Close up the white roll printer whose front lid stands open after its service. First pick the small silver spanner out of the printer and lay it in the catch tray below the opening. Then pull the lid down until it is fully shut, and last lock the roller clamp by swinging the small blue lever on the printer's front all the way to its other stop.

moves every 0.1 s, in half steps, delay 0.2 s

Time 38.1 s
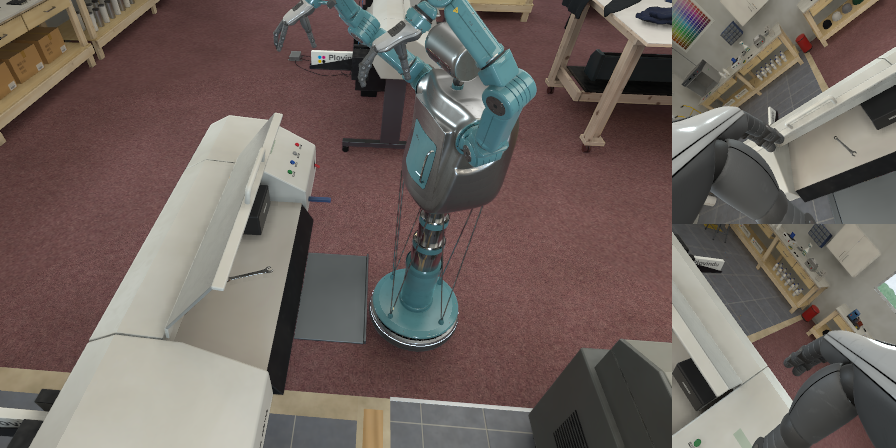C544 R469635603500600500402500479096t515488623i521606624m504606625e528636648 L532616501500600500598500521096t515512623i521394624m504394625e603616480

hold
Lm500502500
Li498500500m500519499
Li496500500m500544485
Li495500500m501556462
Lm502543456
Li498500500m502519467
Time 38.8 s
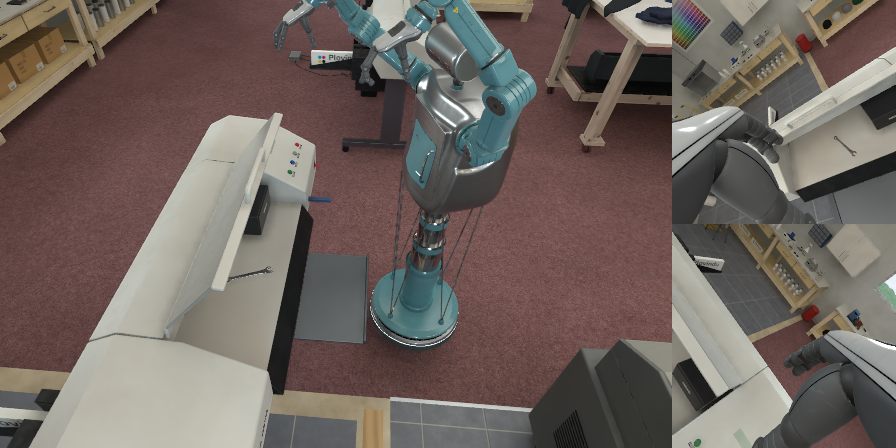C544 R469635603500600500402500479096t515488623i521606624m504606625e528636648 L532616501500600500598500521081t515512623i518394624m504437611e603616480

Lm501505486
Lm500501493
Li499501500m500500495
R504502507497498503500 L506510494499500502500t500494501i499506501
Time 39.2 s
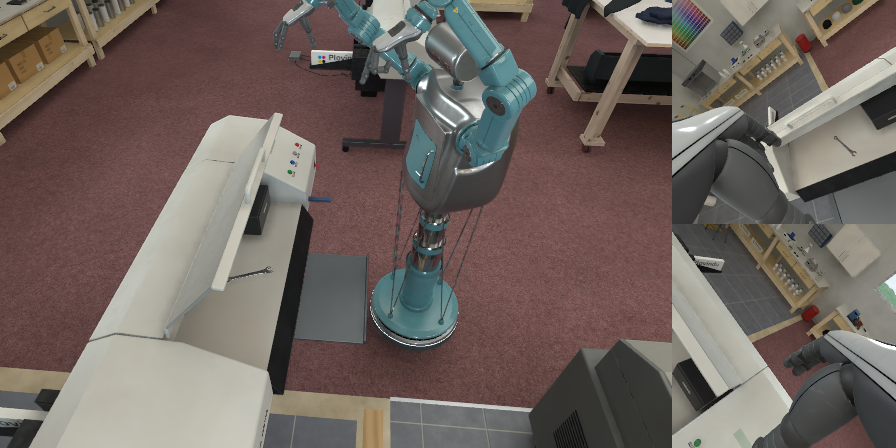C544 R469635603500600500402500479096t515488623i521606624m504606625e528636648 L532616501500600500598500521072t515512623i516395624m506457578e603616480

R511506518494494506500 L518528482498502506500t500489501i500511501
R517508526488492511500 L535550469496504511500t500488501i500514499
R522510532488490513500 L548568458495506515500t500489499i500513493
R521512534487490515500 L556582454497506518500t500489494i500513486
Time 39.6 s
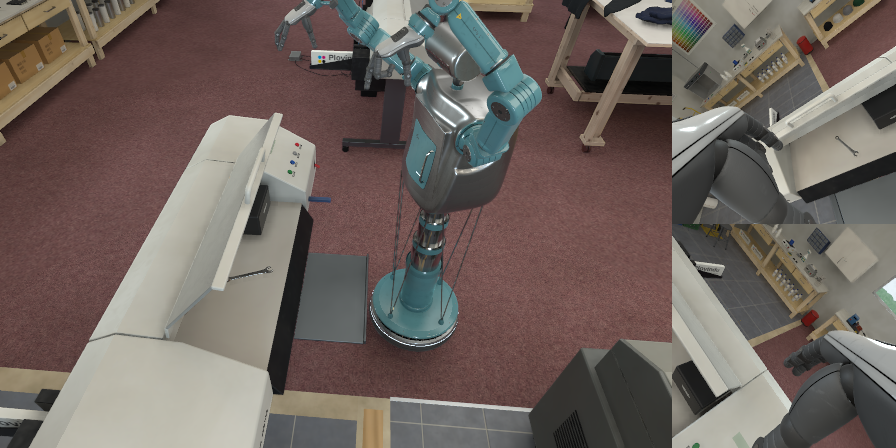C544 R471636606495600495403494476096t515488623i521606624m504606625e528640657 L536621498496600498598505520056t515502624i515406625m506456574e609620473

R521510534485490514500 L556588454499508518500t500487486i501512484
R521512534486490512500 L555590456499512518500t500489484i501510489
R521512534486490512500 L555592458499514518500t500491487i501510495
R521512534485488514500 L552596461499514518500t501489494i501506499
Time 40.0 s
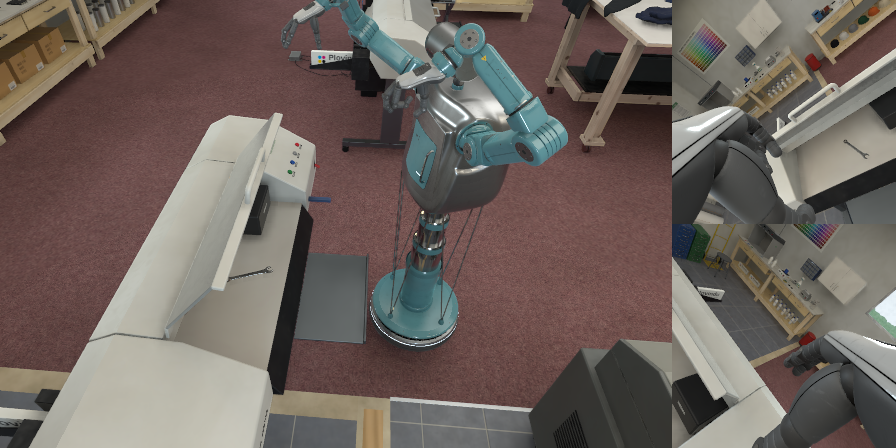C544 R475639613486598485406482470096t515488623i521606624m504606625e529648672 L547639488481598497597519514032t516487613i516423608m506456574e623641455

R521512534485488514500 L547600462500516519500t501490498i500505500
R518510531488490511500 L536604465500520519500t500498499i500503499
R515510526491492510500 L524606470502524521500t500495498i501509497m500500498e495700494
R508506515494496506500 L504608474502526521500t501500500i500501500m500500501e492694520
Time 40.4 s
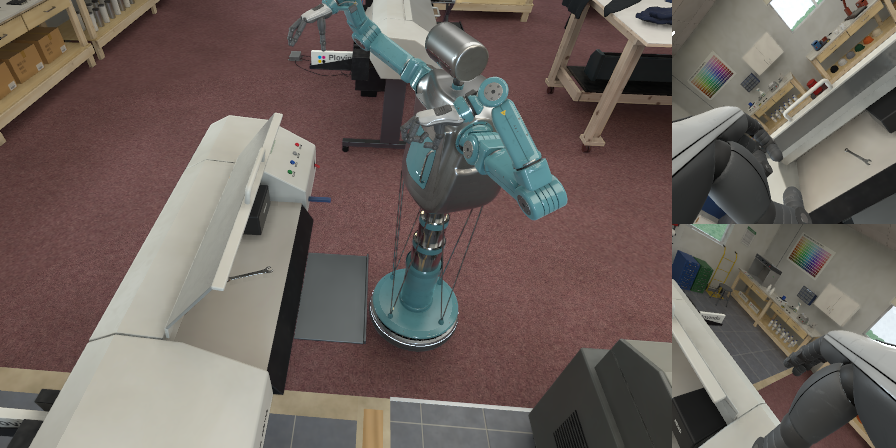C544 R479641619477594474411469465096t515488623i521606624m504606625e534656684 L556659480467594500594533502018t516477607i517430607m506456574e627676445

R504502507 L484608478504526520500t501499500m500500501
L457600489503526518500t500499500i500501501m500500501
R498500499 L436588497501524517500t500499500i500499501
L417572504498522514500
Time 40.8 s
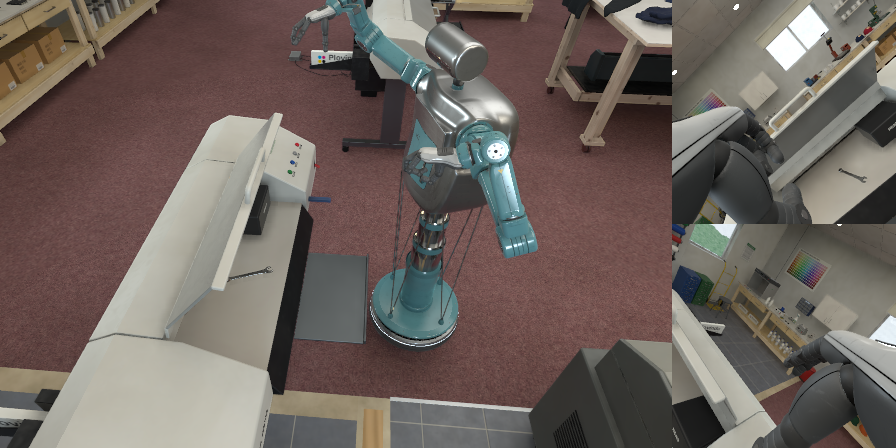C544 R480642621475592471413466465096t515488623i521606624m504606625e536659687 L554678477454589509588546488017t517476606i517432607m506456574e625706449

L405554511497522510500
L397538515496520505500
L392522519493520502500
L399506521490518499500e449432461
